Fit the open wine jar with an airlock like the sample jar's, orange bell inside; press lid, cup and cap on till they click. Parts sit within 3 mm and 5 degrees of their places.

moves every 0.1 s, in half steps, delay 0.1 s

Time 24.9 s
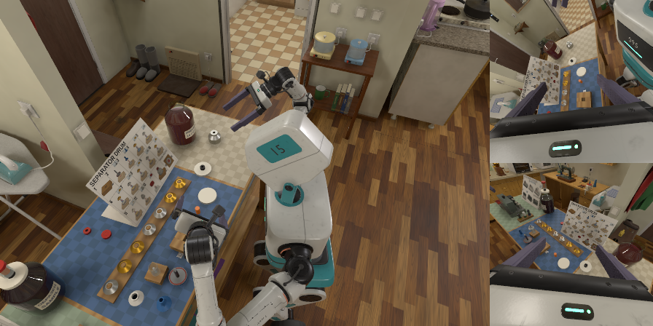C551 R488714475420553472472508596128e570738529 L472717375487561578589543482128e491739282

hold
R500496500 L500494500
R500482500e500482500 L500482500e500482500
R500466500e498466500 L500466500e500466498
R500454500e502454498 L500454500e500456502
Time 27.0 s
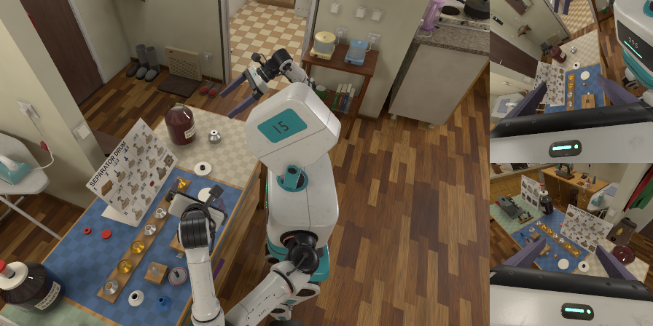C551 R484701476424559474474509596128e569717530 L472695374487561578589543482128e491717282

R450600514503508476500
R450600516503510478500
R449598518503510478500
R450598516502510480500
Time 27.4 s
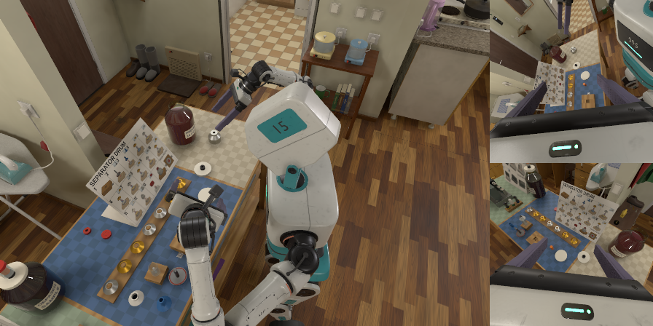C551 R473722479434572479482511598119e566717531 L472695374487561578589543482128e491717282

R452600516502512482500
R455600517502514482500
R457602517503516484500
R461604518503516488500
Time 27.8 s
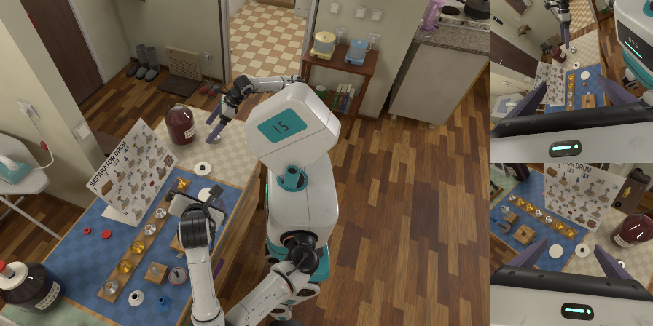C551 R463744483444581486492512599119e558718532 L472695374487561578589543482128e491717282

R467604520502516490500
R472604518504518491500
R475606519506520493500
R479608520505520495500
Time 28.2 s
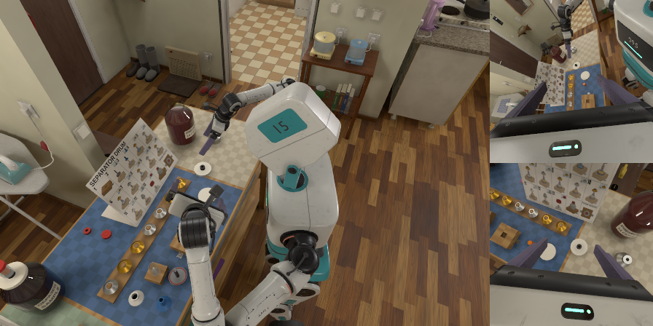C551 R456767486450586494505510599119e551722533 L472695375487561578589543482128e491717282

R486608519507520497500
R490606518508522500500
R490600518510522502500
R490592516509520504500
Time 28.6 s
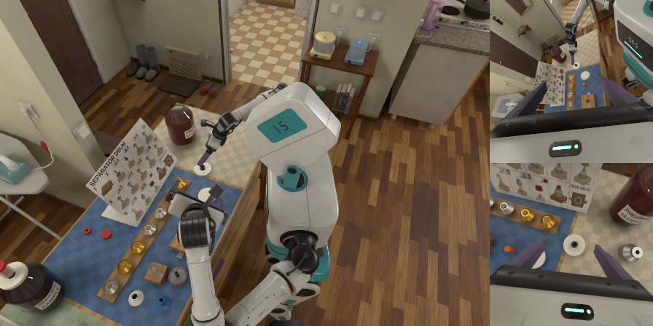C551 R453791490452587506521505598119e545729533 L472695375487561578589543482128e491717282

R493572513507514504500
R494550509505510503500
R495526505503506503500
R498508502
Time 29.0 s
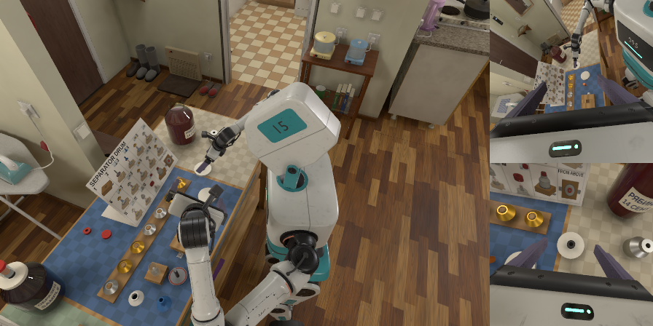C551 R451805493451586515530500595119e541737532 L472695375487561578589543482128e491717282

hold
hold
R493522503
R487544505
R485556505e485524493
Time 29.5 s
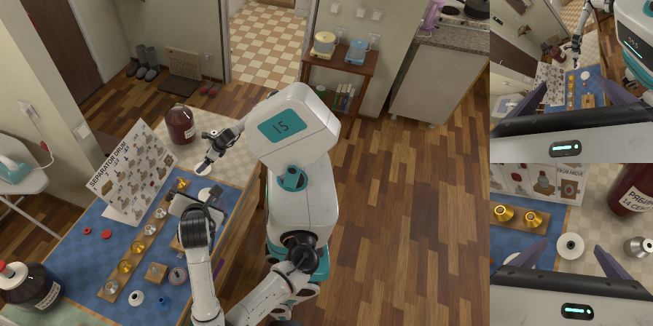C551 R450807493450585516530500595119e540739531 L472695374487561578589543482128e491717282

R487554505e487522493
R489542504e491520494
R493532503e493516494
R496516501
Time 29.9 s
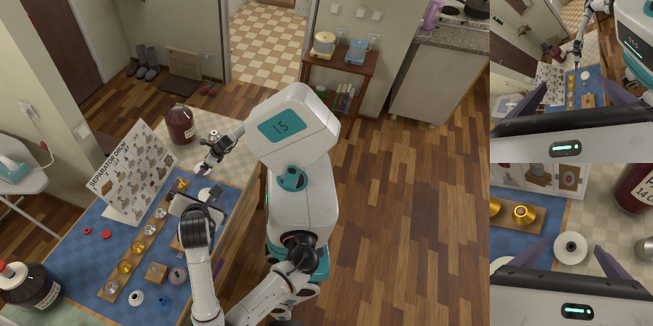C551 R448818494451586516530500595119e538744530 L472695375487561578589543482128e491717282

hold
hold
hold
R500500500500500500460
R500500500500500500460
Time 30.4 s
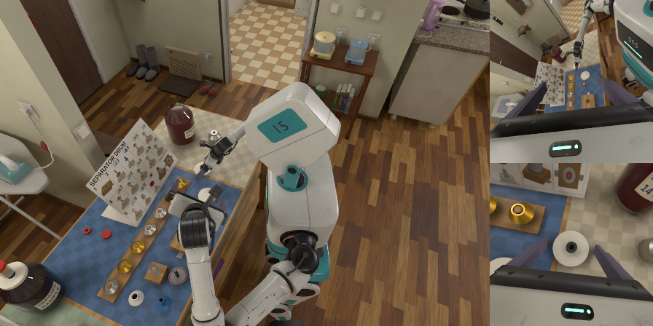C551 R447820494450585515530500595119e537745530 L472695375487561578589543482128e491717282

R500500500500500500460
R500500500500500500464
hold
hold
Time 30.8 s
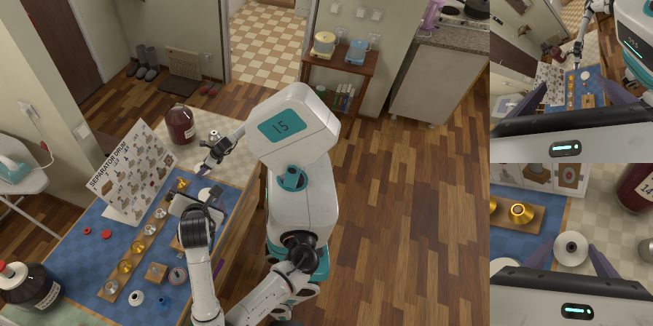C551 R447820494450585516530500595086e537745530 L472695375487561578589543482128e491717282

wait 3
R500500500500500500490
hold
hold
R500472500500502500500
R497442503
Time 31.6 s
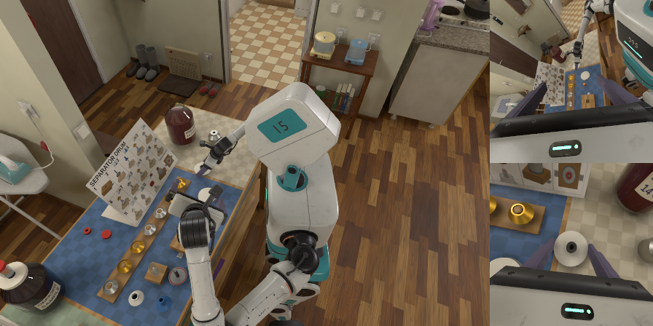C551 R447820494450585516530500595084e537745530 L472695375487561578589543482128e491717282

R493418515500506500500
R486408528500512500500
R479406541500514500500
R475408548500514500500
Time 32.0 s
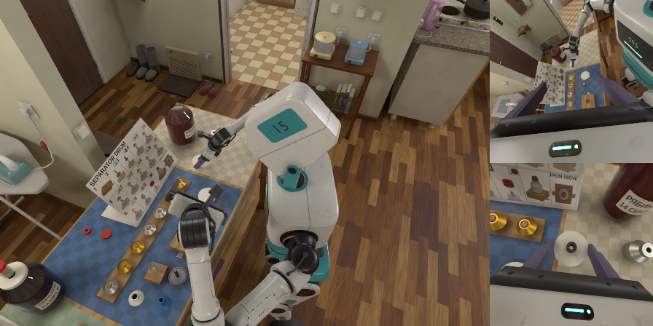C551 R445804498451585518535500594084e538740531 L472695375487561578589543482128e491717282

R472412553500514500500
R471414557502514500500
R471418559502514500500
R471420561500514500500
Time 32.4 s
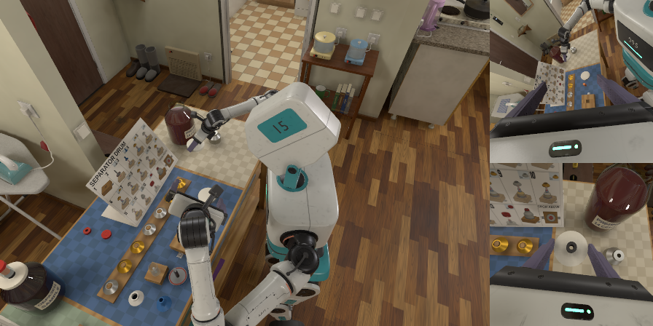C551 R440785509453585523545500590084e536737531 L472695375487561578589543482128e491717282

R472420564500516500500
R472420564502516500500
R472426562502514500500
R473436558502514500500
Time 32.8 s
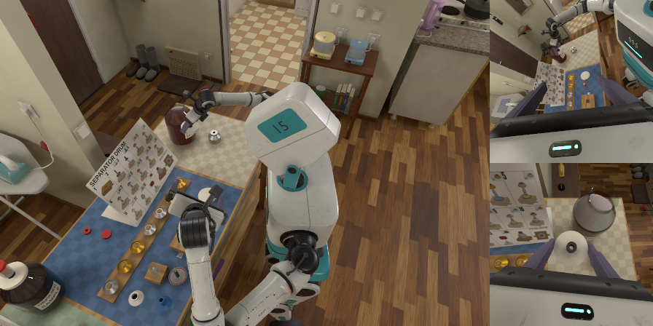C551 R434767523456586528554500584084e528738529 L472695375487561578589543482128e491717282

R478452544502512500500
R483466531502508500500
R490482518
hold
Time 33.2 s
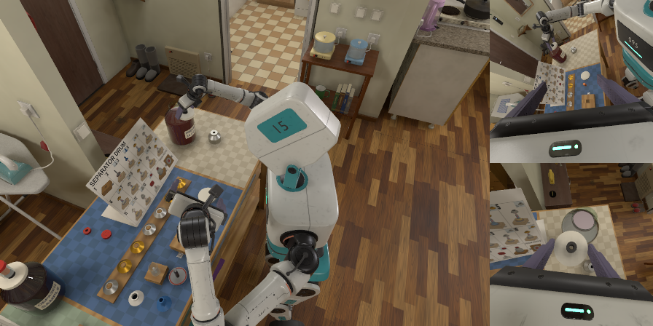C551 R429756532459586531561500579084e519736526 L472695375487561578589543482128e491717282

hold
hold
R486500519
R471498541
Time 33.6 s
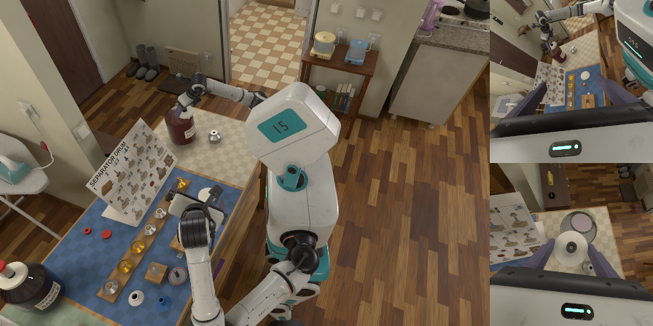C551 R428755533459585532561500579084e519736526 L472695375487561578589543482128e491717282

R460500555
R454502562
R456506560
R460508555
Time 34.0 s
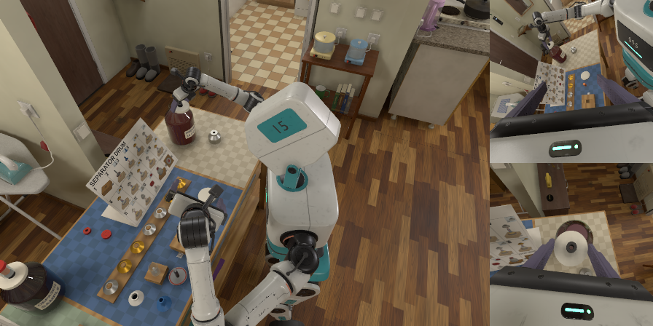C551 R420756544460586531561500579084e513735523 L472695375487561578589543482128e491717282

R469514540
R480520526
R491520514
R497518505
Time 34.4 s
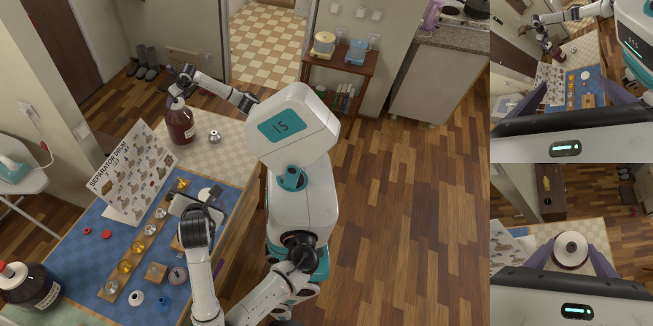C551 R414759553459586532561500579085e508734520 L472695375487561578589543482128e491717282

R500516500
R500516500
R500510500
hold
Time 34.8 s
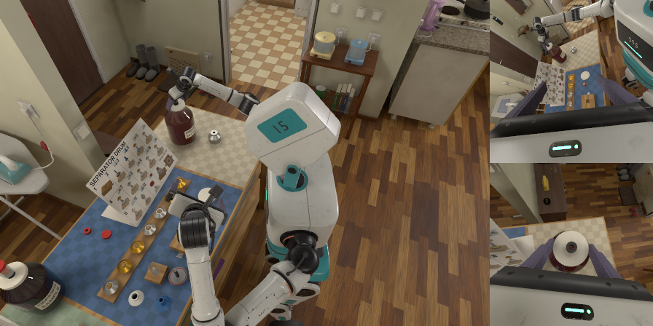C551 R413763554459585532561500579088e508736520 L472695374487561578589543482128e491717282

hold
R500508500
R500518500
R500522500
